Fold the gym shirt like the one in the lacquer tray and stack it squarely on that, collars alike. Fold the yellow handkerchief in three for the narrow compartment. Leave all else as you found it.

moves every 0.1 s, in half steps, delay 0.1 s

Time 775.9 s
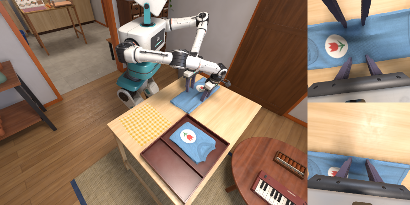C546 R591687438492599509427500432054e529594413 L569687462509599491427500431054e583582530

hold
L500508500500500500504
hold
R498508500500500500504
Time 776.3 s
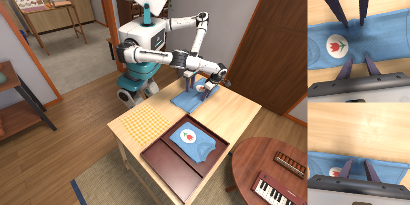C546 R592687438492599509427500432045e529594413 L569687462509599491428500431048e583582530

R498508500500500500495 L500508502500500500490
L500508502500500500490
L500508502502502500490
R498510500
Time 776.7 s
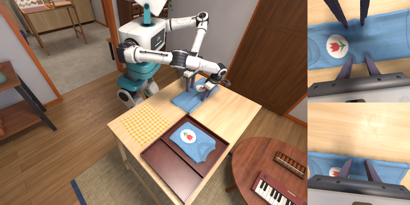C546 R592687438493599509427501432047e529594412 L569687462509599491427500431038e583582529

L500508500500500502503
hold
R500510500500500502490 L502508502500500500490
R500510500502500502490 L502510502500500500490
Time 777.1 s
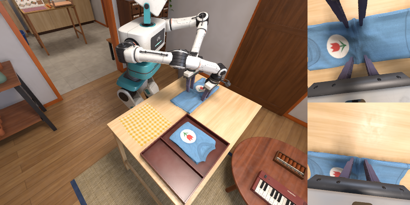C546 R591687438492599509427500432031e529594412 L569687462508599491427500431041e584582530

R500510500502500500504 L500508502500500500490
R498510500500500500500 L500508502
R498510500500500500490 L500510502502500500494
R498510500500500502490
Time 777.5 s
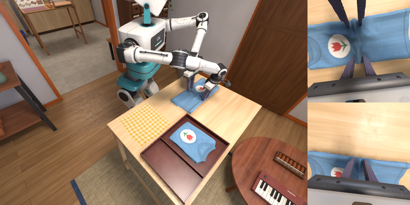C546 R592687438492599509427501432034e529594412 L569687462509599491427500431031e583582530

R498508500500500502490 L500510502500500500494
R498510500500498500490
L500508502
hold
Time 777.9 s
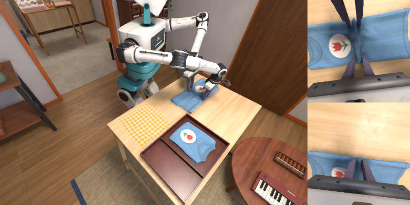C546 R591687438492599509427501431025e529594412 L569687462509599490427500431026e583582530

R500510500500500502493 L500510502502500502490
L500510502502500502490
L500508502500500500490
R500510500500500500504 L500510502500500500497
